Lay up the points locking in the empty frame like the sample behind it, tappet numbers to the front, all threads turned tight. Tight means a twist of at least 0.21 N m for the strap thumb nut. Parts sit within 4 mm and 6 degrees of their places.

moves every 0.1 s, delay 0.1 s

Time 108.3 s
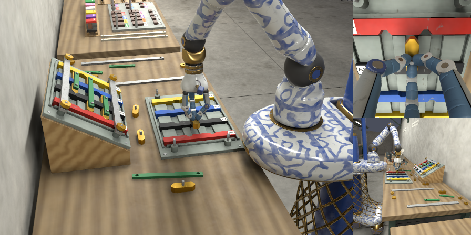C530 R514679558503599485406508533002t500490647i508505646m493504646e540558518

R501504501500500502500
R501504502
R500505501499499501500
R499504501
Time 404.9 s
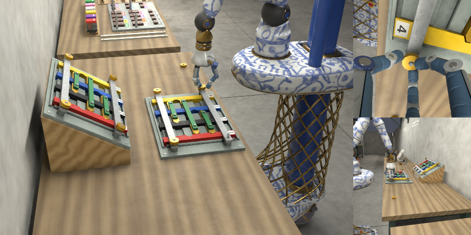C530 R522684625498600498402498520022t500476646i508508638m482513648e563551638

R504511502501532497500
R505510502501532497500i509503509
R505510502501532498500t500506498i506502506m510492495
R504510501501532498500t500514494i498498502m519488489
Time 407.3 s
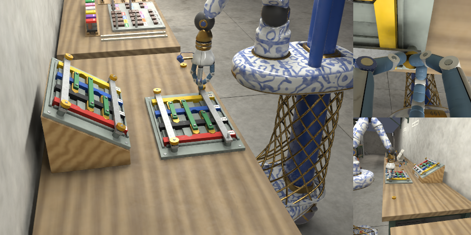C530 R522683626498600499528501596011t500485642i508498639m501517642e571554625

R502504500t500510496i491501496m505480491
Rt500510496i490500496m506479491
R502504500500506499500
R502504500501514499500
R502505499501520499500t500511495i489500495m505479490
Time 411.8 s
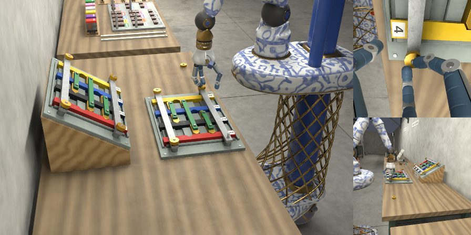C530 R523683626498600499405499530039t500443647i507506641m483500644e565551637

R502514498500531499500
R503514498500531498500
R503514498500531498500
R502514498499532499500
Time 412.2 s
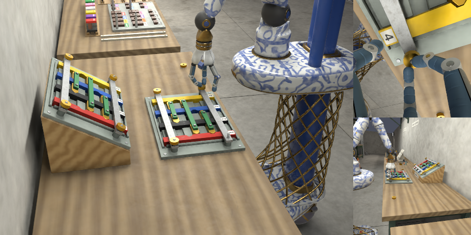C530 R522684626498600499429499571040t500443647i509504640m484504643e566552633

R503514498499532499500
R503513498500532498500
R503513498500532498500
R504512498499532498500t500501500i499503505m510497496
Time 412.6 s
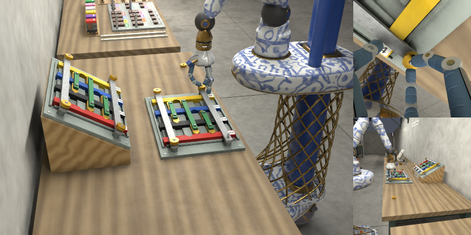C530 R522684626498600499464500593041t500443647i509501638m482508646e567553630

R505511499499532498500t500502501i498503506m511495496
R505511498500532498500t500503500i497504505m511493495e500509484
R505511497500532498500t500503500i496504505m511492495e501510483
R504510497500532498500t500503500m511491495
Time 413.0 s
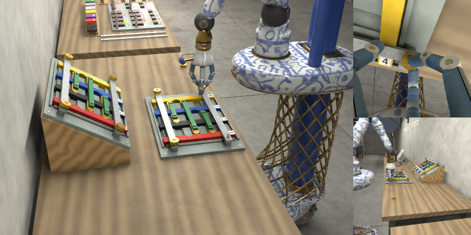C530 R522684627498600499517501599038t500446647i508497636m486512645e570555625

R504510497500532498500t500503500i495505505m510489494
R503510496500527498500t500504500i495506505m510488494
R503510495500514499500i494507504m510488493
Rt500504500i494507504m510487493
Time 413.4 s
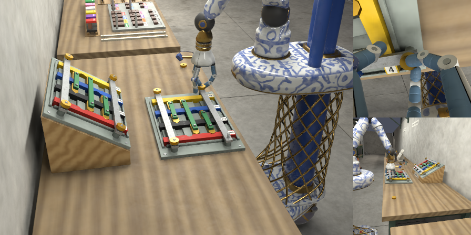C530 R522685627498600499556502583035t500450647i507493635m491513644e571556622

Rt500504500i493507504m510486493
Ri492507504m511486492
R502509494500501499500t500503499i491506503m512485491
R502509494500507499500t500503499i490506502m513485490
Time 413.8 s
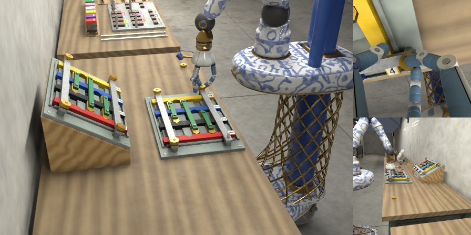C530 R522685628498600499557502582032t500454647i507493635m491513644e571556622

R502509494500514498500t500512497i482501499m521480487
R502509493500517498500t500512497i481501499m522480487
R501509493501517499500t500510498i481502498m521479486
R501509492501511499500i482503497m518479485
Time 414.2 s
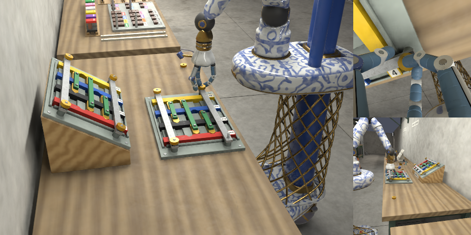C530 R523685628498600498571502571023t500464644i504489635m498512644e572557621

Rt500508498i481502497m519478484
Ri479502496m519478484
Rm511485490
R500501497500500500500
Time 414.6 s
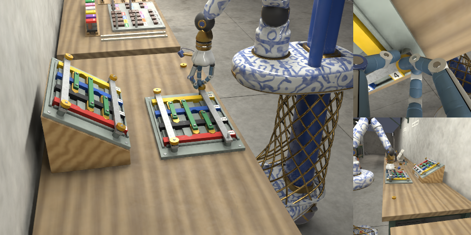C530 R522685629498600499578502563018t500472643i498487635m510502640e572557620

Ri483502495
Ri483502493m511487488
Rt500501500i484502492
Rm511487487
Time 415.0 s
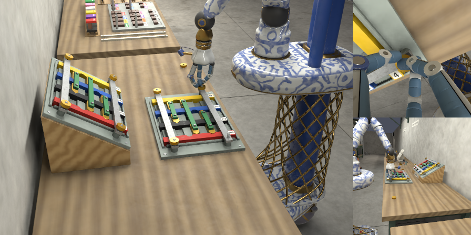C530 R522684630497600498578503562018t500473643i495486637m509501641e572556621

R500500498500500500500
hold
R500501500t500508498i494506498m510490489
Rt500506498i499507504m509490492
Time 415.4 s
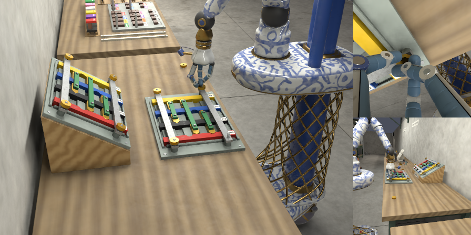C530 R522684629497600498578503562027t500474642i481482627m513497636e572556621

Rt500502500i504509510m504494498
Rt500497501i508511512m499496501
Rt500493503i511513513m495498503
R500500500t500493503i511513512m494498503
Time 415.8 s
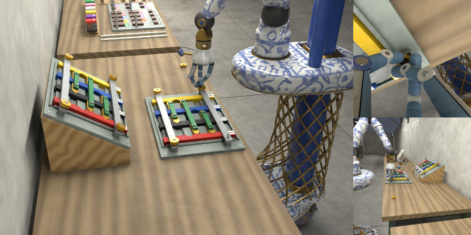C530 R522684629497600498578503562024t500476643i483483631m513499639e572556621

Rm496496501
Rt500499501i509511507m496496499
Rt500501500i508510506m498495498
Rt500503499i511511506m494497498
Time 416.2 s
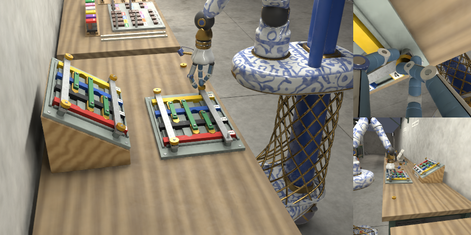C530 R522684630497600498578503562021t500470646i487488636m508502643e572556622

R501505495501494499500t500510501i523516510m484506503
R503509490501488499500t500505501i527519510m479508504
R500499500500502500500t500499501i532522512m472509505
Rt500496500i533523514m467508507
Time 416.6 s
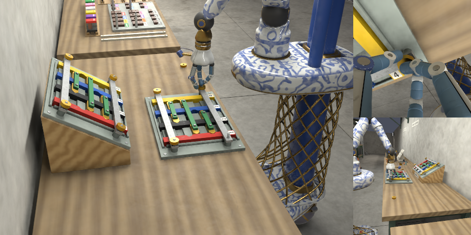C530 R522684628498600499573502568013t500475647i496495634m505511639e572556621

R501502502i527520510m467507506
Ri512509503m476505502
Ri502501500m495499501
R500499500500497500500t500503500i497498500m502498500
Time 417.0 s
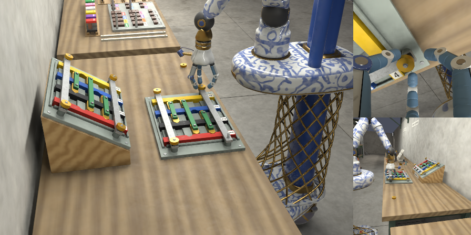C530 R522684629498600499577502563047t500472647i526516647m469518647e572556621

R500500499500478501500t500505500i495496500m505499500
R500500498500457501500t500505500m505498500
R501500499501446501500t500500499i495497500m505498500
R501500498501443502500t500500499i495497500m505498500
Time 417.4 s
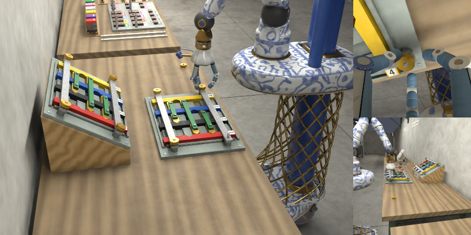C530 R522684629498600499553502585041t500473647i523513647m472516647e571555624

R502500498501443502500i495497500m505498500
R502500499501443501500i495497500m505497500
R501500499501443501500t500501500i495497500m505497500
R500501498501443501500i497498500m505497500
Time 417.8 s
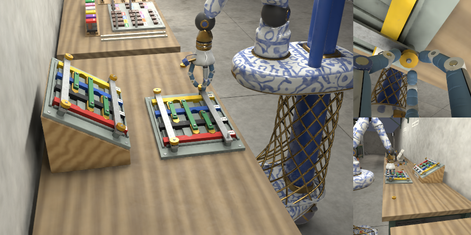C530 R522684628498600499461500592032t500472647i516510647m478513647e567552632

R501501497501444501500i500498499m505497500
R501500497501446501500m505497500
R501500498500465500500m505497500
R501500499500487500500m505497500
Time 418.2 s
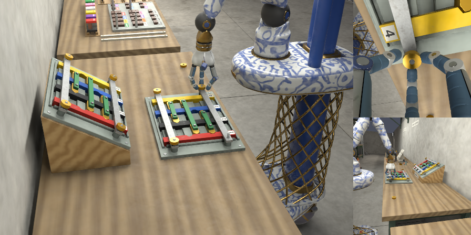C530 R522685627497600499407498537029t500473647i517514648m484509647e564551637

Rt500501500m501499500
Rt500508497i490490494m510494494
Rt500516494i481485488m519489488
R502500500500506499500t500520491i474481482m526485482
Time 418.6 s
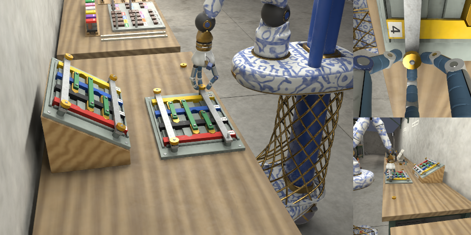C530 R522685627497600499405497532024t500477646i516513647m486508647e564551637

R502500500499518499500t500517492
R502500499499528499500m524486483
R502499499499532499500
R501499498500527499500
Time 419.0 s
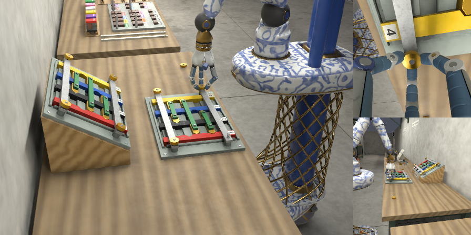C530 R522685627497600499418499557021t500478645i515513647m487507646e565552635

R501500498500515499500
hold
hold
R501499498500512500500
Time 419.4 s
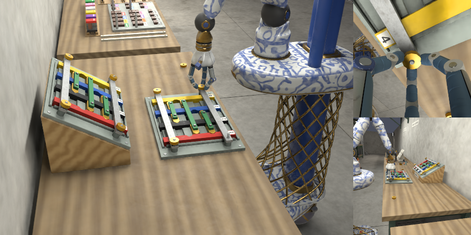C530 R522685627498600499429499570021t500478645i514513646m487507646e565552634

R501499498499523500500
R500500498499527499500
R500500498499525499500i478480483m524488484
R500499498500516500500
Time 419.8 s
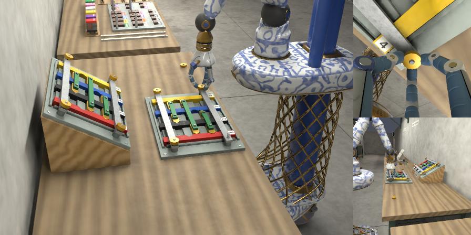C530 R523685627498600499453500588021t500478645i514513646m488508646e566553632

R500499498500507500500i476482483m522485484
hold
hold
R500500500500500500500
